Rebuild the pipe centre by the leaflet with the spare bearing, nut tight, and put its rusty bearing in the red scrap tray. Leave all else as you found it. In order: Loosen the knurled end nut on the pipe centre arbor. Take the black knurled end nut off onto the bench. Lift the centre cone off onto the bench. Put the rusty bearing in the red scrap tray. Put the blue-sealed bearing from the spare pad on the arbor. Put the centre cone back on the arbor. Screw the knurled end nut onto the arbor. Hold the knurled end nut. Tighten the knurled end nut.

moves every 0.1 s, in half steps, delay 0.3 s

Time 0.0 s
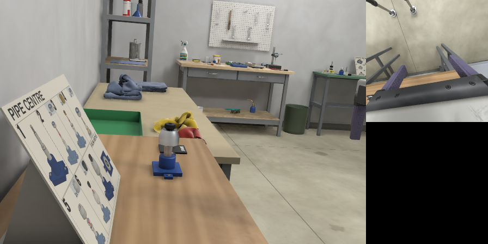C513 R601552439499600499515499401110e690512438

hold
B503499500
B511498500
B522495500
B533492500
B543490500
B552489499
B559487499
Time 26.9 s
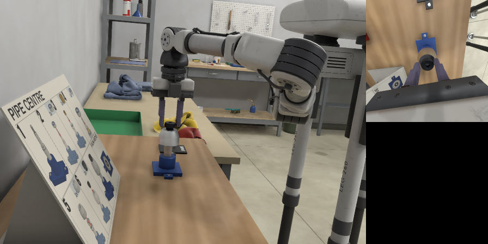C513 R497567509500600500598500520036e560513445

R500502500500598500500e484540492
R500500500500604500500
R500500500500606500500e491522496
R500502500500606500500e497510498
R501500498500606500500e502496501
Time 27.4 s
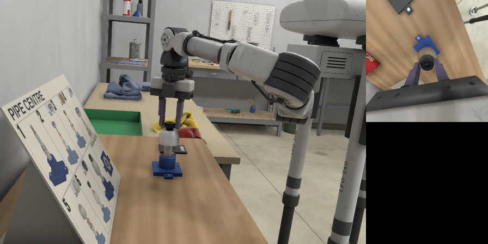C513 R497567509500600500594500465036e557521443

R500500500500606500500e500500500
R500500500500606500500e502494501
R500502500501606498500e501500498
R500500500501606498500e500498500
R500500500500606500500e500500500
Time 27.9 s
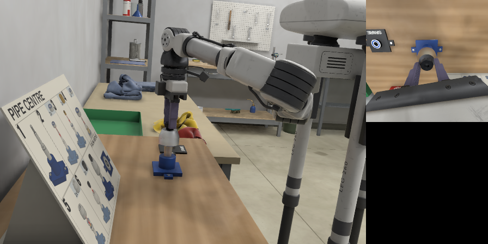C513 R497567509500600500524500403036e556524442

R500500500502606501500e497506501
R500500500502606501500e500502500
R500500500500606500500e500498500
R500500500500606500500e502494501
R500500500500606500500e500500500
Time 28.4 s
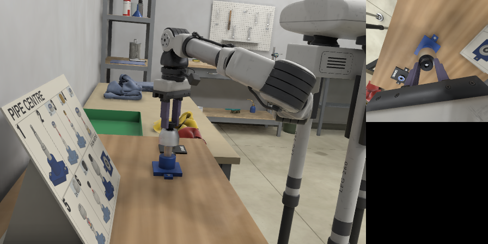C513 R497567509500600500434500425036e555524442

R500500500500606500500e503496499
R500502500500606500500e497510498
R500502500503606499500e504500498
R500500500503606499500e500502500
R500500500500606500500e502492501
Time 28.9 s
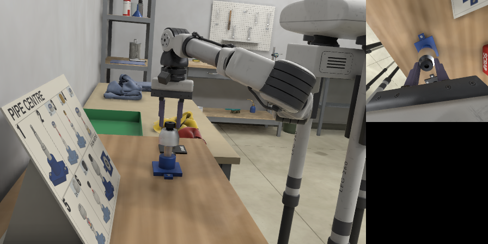C513 R497567509500600500401500512036e555524442

R500500500500606500500e498504499
R500500500500606500500e506492499
R500500500502604501500e500504500
R500500500502592501500e497512498
R500502500500574500500e502494501
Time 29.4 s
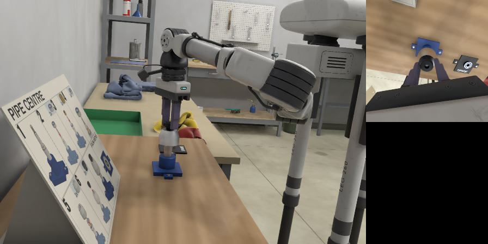C513 R497568509500600500454500589036e555524442

R500500500500542500500
hold
R500500500
R500502500500500500500
R500500500500500500464e502494501
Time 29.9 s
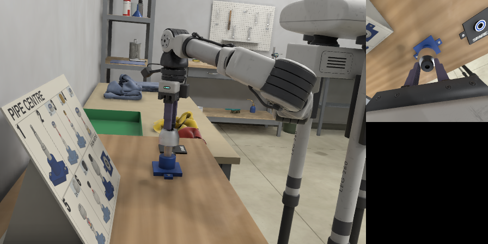C513 R497568509500600500524500597036e556523442

hold
hold
hold
hold
hold
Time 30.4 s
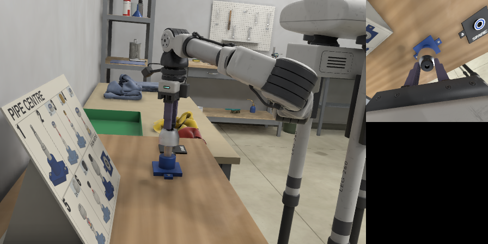C513 R497568509500600500525500597036e556523442

R500500500500496500500
R500500500500472500500
R500500500500442500500e511474505
R500500500500418500500
R500500500500402500500e517456511
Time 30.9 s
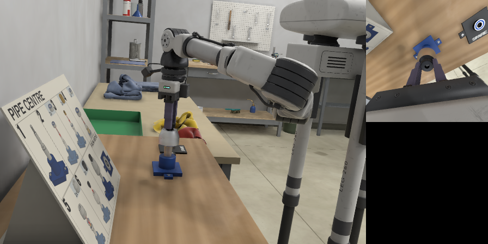C513 R497568509500600500522500598029e556523442

R500500500498396499500e508476506
R499498502498394499500
R499498502498394499500e497500501
R499498502498394499500
R499498502498394499500e496502499
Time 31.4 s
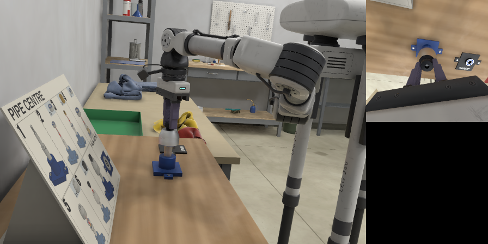C513 R497568509500600500444500583029e559515444

R499498502498394499500e496502499
R499498502498394499500e494506498
R499498502498394499500e499496502
R499498502498394499500e497500501
R499496502500394500500e501494503
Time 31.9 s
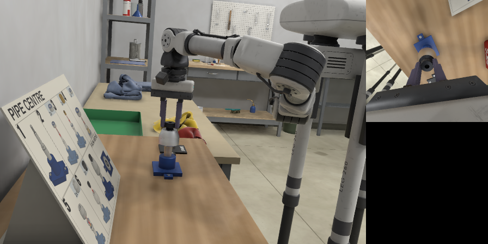C513 R497568509500600500400500501029e559515444

R499496502500394500500e500498500
R499496502500394500500e501494503
R499496502500394500500e497500501
R499496502498394499500e497504498
R497496501498394499500e493500503
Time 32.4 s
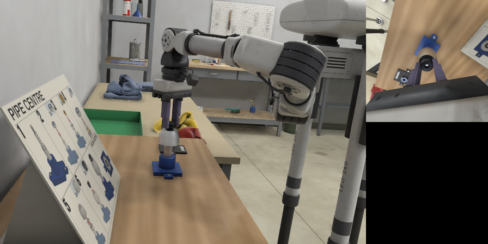C513 R497568509500600500443500418029e560515444

R497496501500394500500e499500502
R497496501499394502500e502494501
R497496501497394501500e499496502
R497494501497394501500e499494502
R497494501499394502500e496506499
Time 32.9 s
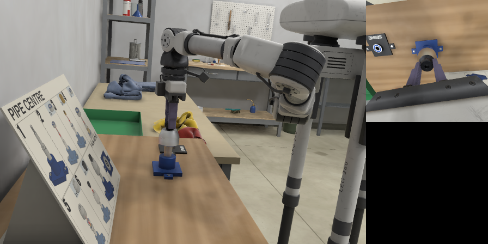C513 R497568509500600500535500406029e559515444

R497494501499394502500
R498494499500396500500e499498502
R498494499498408499500e499498502
R497494501498426499500
R499494502500456500500
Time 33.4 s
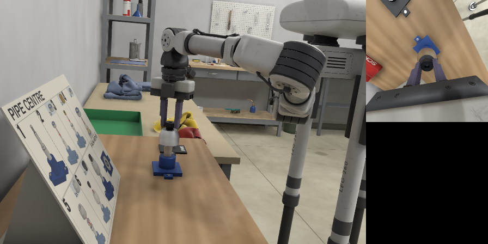C513 R497567509500600500597500475029e560514444

hold
R500494500500498500500
hold
R498494499500500500510
R499494502500500500507
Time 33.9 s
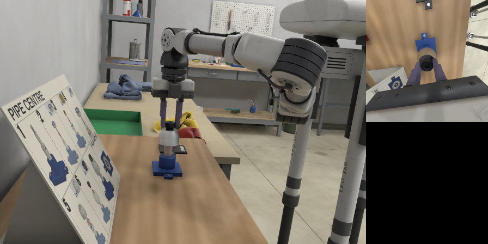C513 R497567509500600500598500520029e560513445

hold
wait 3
R499502497500504500500
R501502498500528500500
R501500498500558500500
R500500500500584500500e481538492
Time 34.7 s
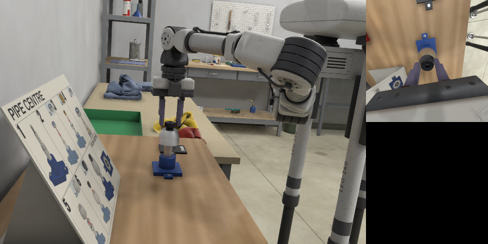C513 R497567510500600500598500520036e560512445

R500502500500598500500
R500502500500604500500e481544492
R500502500500606500500e491522496
R500500500500606500500e494506501
R500500500500606500500e503496499
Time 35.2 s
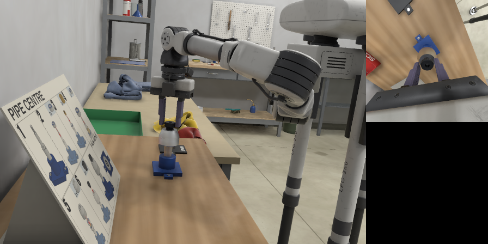C513 R497567509500600500594500465036e557520443

R500500500501606498500e500500500
R500500500500606500500e503496499
R500500500500606500500e500500500
R500500500500606500500e497508498
R500500500501606498500e498502499
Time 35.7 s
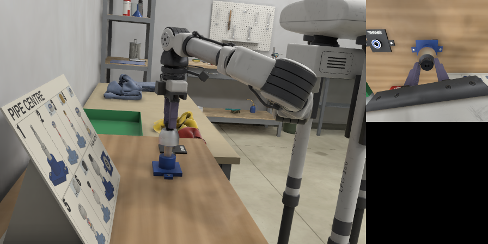C513 R497567509500600500524500403036e556523442

R500502500503606499500e500502500
R500502500502604501500e504496501
R500500500502606501500e500502500
R500500500500606500500e502492501
R500500500500606500500e496508499
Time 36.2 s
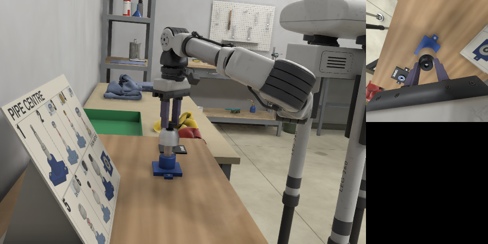C513 R497567509500600500433500425036e555524442

R500500500500606500500e501500498
R500500500502606501500e497506501
R500500500502606501500e504494501
R500502500500606500500e498504499
R500500500500606500500e502492501
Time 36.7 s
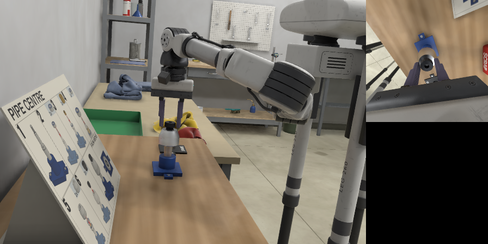C513 R497567509500600500401500512036e555524442

R500500500502606501500e500502500
R500500500502606501500e504494501
R500500500500604500500e498504499
R500500500500592500500e496510499
R500502500500574500500e502494501
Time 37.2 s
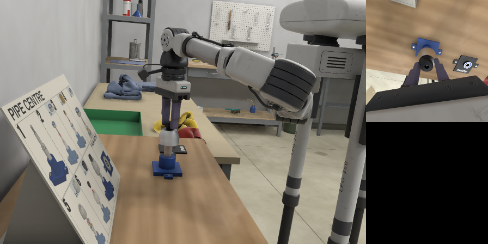C513 R497567509500600500454500589036e555524442

R500500500500542500500
Re506486502
R500500500500502500500
hold
R500500500
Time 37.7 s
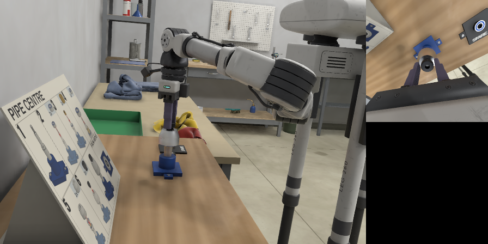C513 R497567509500600500524500597036e556523442

R500500500500500500464
hold
hold
hold
R500500500500494500500
R500500500500472500500
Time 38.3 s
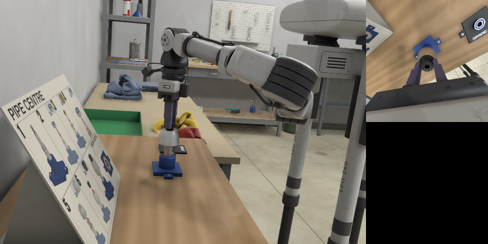C513 R497567509500600500525500597029e556522442

R500500500500444500500e512474503
R500500500500418500500
R500500500500402500500e518456510
R500498500500396500500e508480506
R500498500500394500500
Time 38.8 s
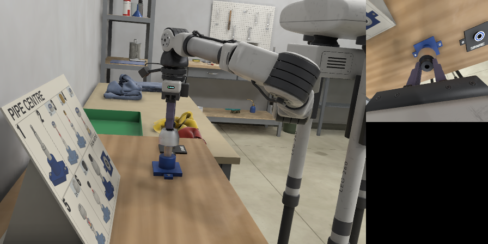C513 R497567509500600500497500600028e557520443

R499498502500394500500e500500500
R499498502498394499500
R499498502498394499500e496502499
R499498502498392499500e496504499
R499498502500394500500e496508499
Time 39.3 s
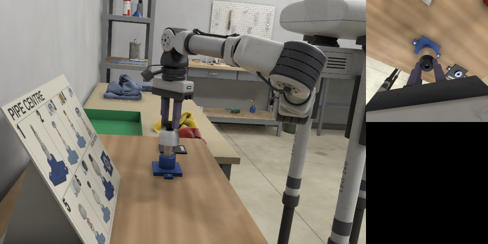C513 R497567509500600500417500556028e560515444

R499498502500394500500e501494503
R499496502498394499500e497498501
R499496502498394499500e499494502
R499496502500394500500e499498502
R499496502500394500500e496506499
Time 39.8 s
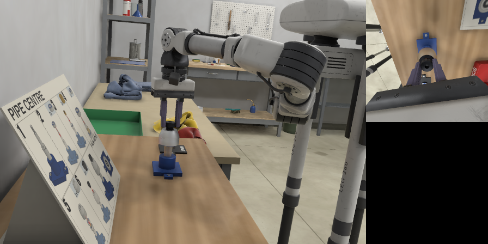C513 R497567509500600500407500463028e560515444

R497496501500394500500e497502501
R497496501499394502500e499498502
R497496501499394502500e501494503
R497496501500394500500e499498502
R497496501498394499500e502492501
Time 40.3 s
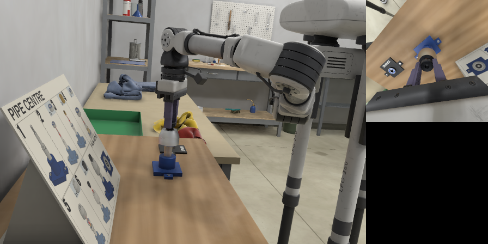C513 R497567509500600500478500403028e559515444

R497496501497394501500e496504499
R497494501497392501500
R497494501500394500500e497500501
R497494501500394500500e497502501
R498494499497396501500e497506498
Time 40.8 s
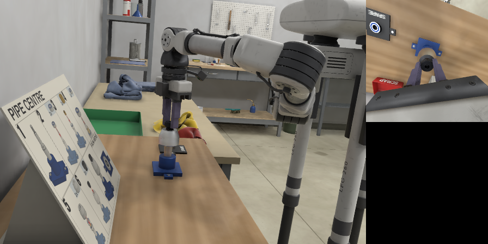C513 R497567509500600500568500426028e559515444

R498494499497408501500
R500498500500426500500
R500500500500456500500
R500500500500484500500
hold
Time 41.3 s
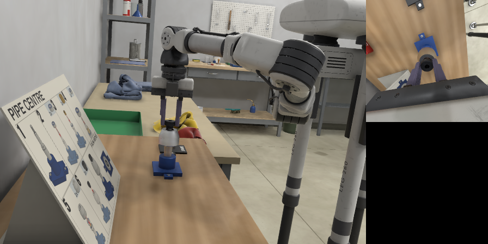C513 R497566509500600500600500507028e559514444

hold
R500484500500510500500
R502468497500526500500
R508458484500554500500
R519458465500578500500
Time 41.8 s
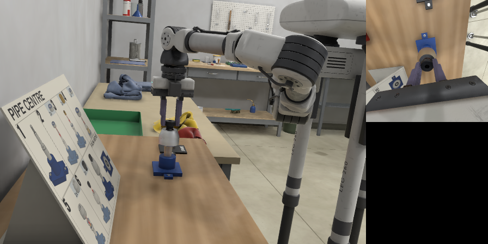C513 R497566509500600500598500519028e560512445

R531472437500588500500e548540472
R542490417501588498500e581526473
R547502409501588498500e601512479
R546510411500590500500e603506488
R540534421500588500500e594508494
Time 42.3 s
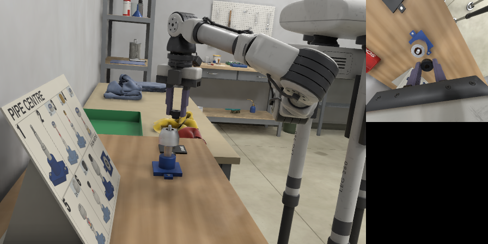C513 R501558500499600500592501461028e565518441

R531560437500582500500e571530492
R519584462498566499500e539556485
R507598483498548499500e510568485
R501604496498534499500e501562488
R498602499500526500500e504558491
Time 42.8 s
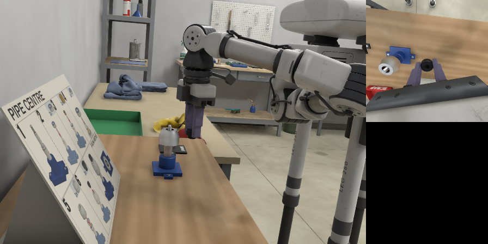C513 R512567480500600501539501408028e589523438

R500590500499514502500e503548495
R500574500e505538496
R500552500e501526498
R500532500e500514500
R500516500
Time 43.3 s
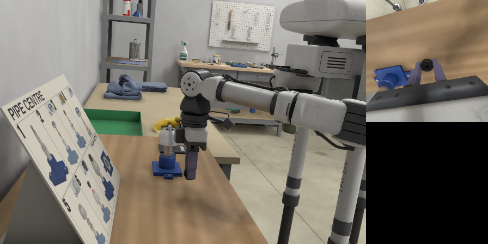C513 R512592479500600500515500401028e591539435

hold
hold
R500506500501500498513
hold
R500506500500500500500
hold
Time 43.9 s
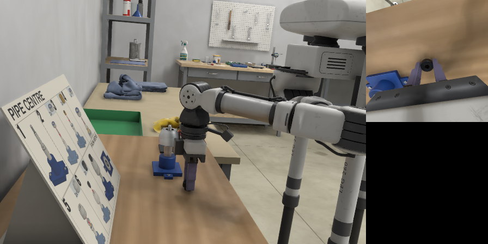C513 R512598479500600500515500401028e591542435

hold
hold
hold
hold
hold
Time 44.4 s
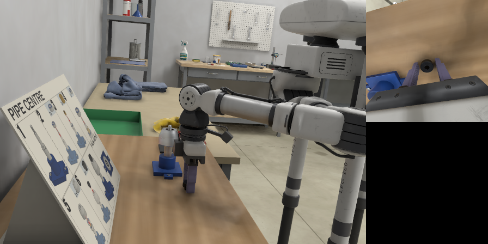C513 R512599479500600500515500401041e591543435

R500480500500500500532
R500456500
R500426500
R501404503
R497392508e492444504
R493394517e488414514
R479408541e470402519
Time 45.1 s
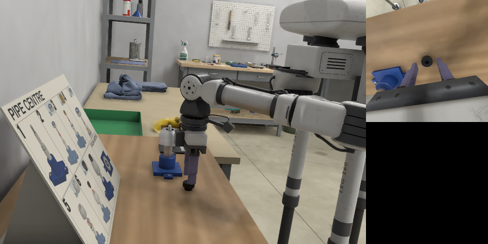C513 R512590479500600500515500401055e591539435

R467428567e442418521
R457458584e415458515
R453482594e399478516
R451500597e396482521
R455516591e404484527
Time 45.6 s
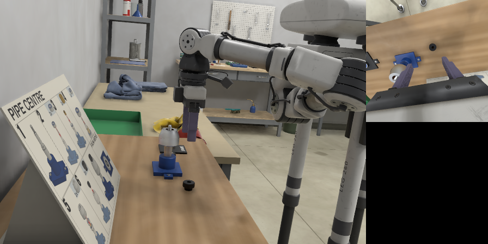C513 R508565487500600499515499401073e584519439

R469550559e437504515
R487578523e471526500
R498574503e491530492
R500550500
R500522500
